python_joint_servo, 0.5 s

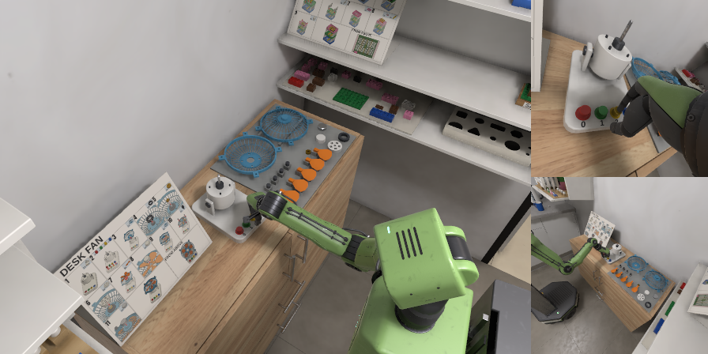R joints 15 27 98 -84 46, 536 -385 860, 4 -2 -100, 70 -71 4, 14, tips 15 26 124, 15 67 125, 6 43 74, -10 40 65. Torso joints 711. Base. Camera 153 406 2041, 27 -61 -74, -91 -41 1
arm.servo_j([0.254, 0.472, 1.708, -1.463, 0.795])
arm.gripper.move(0.014)
arm.move_thumb(0.015, 0.026, 0.124)
arm.move_index(0.015, 0.067, 0.125)
arm.move_middle(0.006, 0.043, 0.074)
arm.move_ring(-0.010, 0.040, 0.065)
torso.move(0.711)
base.move(0.000, 0.000, 0.000)

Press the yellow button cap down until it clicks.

arm.servo_j([0.271, 0.460, 1.686, -1.499, 0.791])
arm.gripper.move(0.016)
arm.move_index(0.016, 0.071, 0.126)
arm.move_ring(-0.010, 0.040, 0.066)
torso.move(0.710)
